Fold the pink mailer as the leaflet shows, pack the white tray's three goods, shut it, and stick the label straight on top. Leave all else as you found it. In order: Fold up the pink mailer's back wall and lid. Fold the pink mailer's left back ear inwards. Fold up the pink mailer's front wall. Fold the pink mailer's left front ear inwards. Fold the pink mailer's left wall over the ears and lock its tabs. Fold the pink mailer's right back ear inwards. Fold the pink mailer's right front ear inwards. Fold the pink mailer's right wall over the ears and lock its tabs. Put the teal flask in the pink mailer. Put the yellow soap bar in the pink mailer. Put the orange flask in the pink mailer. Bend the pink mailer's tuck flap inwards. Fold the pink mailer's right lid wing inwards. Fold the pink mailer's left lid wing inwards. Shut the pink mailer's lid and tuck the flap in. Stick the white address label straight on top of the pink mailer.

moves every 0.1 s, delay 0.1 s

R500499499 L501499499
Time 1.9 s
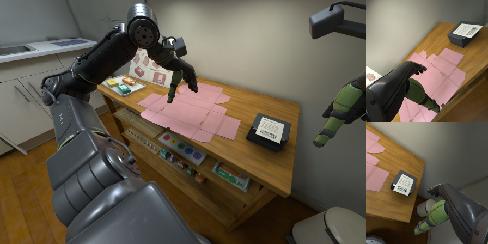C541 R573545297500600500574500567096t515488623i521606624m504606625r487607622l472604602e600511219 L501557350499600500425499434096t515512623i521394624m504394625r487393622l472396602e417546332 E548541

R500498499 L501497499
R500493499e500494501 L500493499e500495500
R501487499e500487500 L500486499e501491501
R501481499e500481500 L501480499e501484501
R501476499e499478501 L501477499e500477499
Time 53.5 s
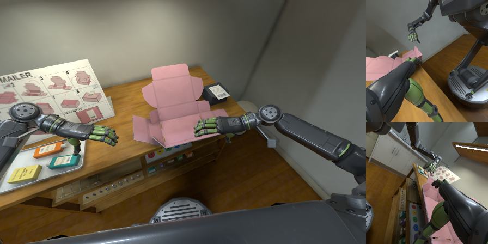C552 R529616317455589498411455496096t515464606i521629607m504630608r488631605l470624585e623580267 L417616304525594476403522487096t517535608i521371607m504370608r487369604l469375583e376586244 E493552

R497494508499509497500t500512510l502489511 L500499507495494496500t499488509r500512510
R496492513497514494500i500487509m500488509r500488509l501488510 L500499511492490494500t500489508i500512509m500512509r500511509l502509509
R494491516496518491500t500508505i500487509m500488508r500487508 L500499514490488493500t500492505i500511508m500510507r500511507l500509508
R493490518496522490500t500505503i500489507m500488507r500488507l500494504 L500499517489486492500i500505503m500505503r500505503l500504503
R493490519496525489500t500504502i500495503m500495503r500495503 L501500519487484490500t500497502i500506503m500505503r500505503l500505503
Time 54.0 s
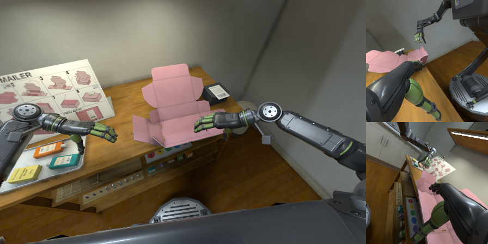C552 R527613324465594503408465518096t515477617i521611621m504612622r488612619l472606601e623576271 L417615310537587469409528469096t515522618i521386621m504387622r488386618l472388597e378589248 E493552

R493490518496527488500t500504502i500496502m500496502r500497502 L501500520486483489500t500497502l500503502
R493491517496527488500t500507503i500499500m499500500r499500500l499503499 L502500521485482489500t500496502m499500500
R494493514496527488500t500503501i500495502m500497501r500499500 L502500522484481489500t500497500i501501500m500503501
R496495509496525489500t500500501i500501500m500501500 L503500522484481488500t500498500i501494497m500501500l499496498
R495499505494526489500t500501502m500501500l500501499 L503501523484480488500t500499501
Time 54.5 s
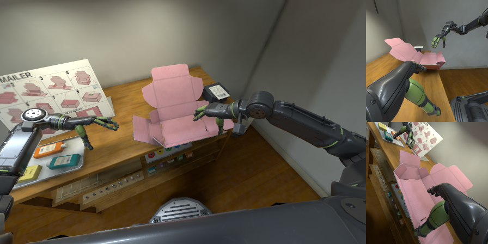C552 R525610333489599506422487562096t515485621i521603625m504607625r487608621l472605602e616578283 L419615321565567463432530434096t515516620i521397625m504391623r488389619l472394601e383593252 E493552

R492504501489527488500r500501500 L504501524484480488500m500499500l500498498
R487509498485528488500i500502499 L505501524484480489500l500501500
R485513497482528489500 L505501524485481489500
R486517497483523492500 L506500523486483490500
R490518497487517494500 L507500522487484490500
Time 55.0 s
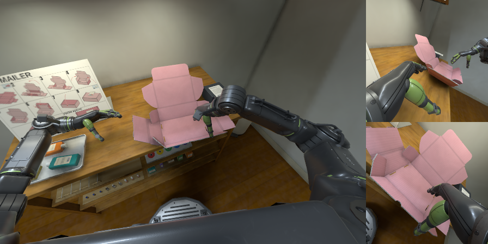C552 R520613332506599485457516589096t515486622i521604625m504608625r487609621l472606601e599584297 L422615334586543473463518409096t515516621i521393624m504390624r488389620l472393600e386597253 E493552

R495521498493510497500 L508500521489486492500e503504501
R499525500497504499500 L509499520491488493500e503502504
R500526502 L509498520492490494500
R500522504 L510499519494492496500
R500518503 L509500517496495498500
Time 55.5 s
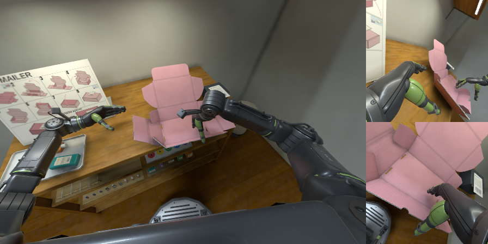C552 R517625332508595471474530592096t515486622i521604625m504608625r487609621l472606601e591589299 L426615346596525489488502401096t515516621i521393624m504390624r488389620l472393600e388599254 E493552

R500514503 L510501516498497499500
R500510502 L511506516
R500508501 L513514516
R501508500 L513520514500500500500
Rt500504501m500504500 L512520512
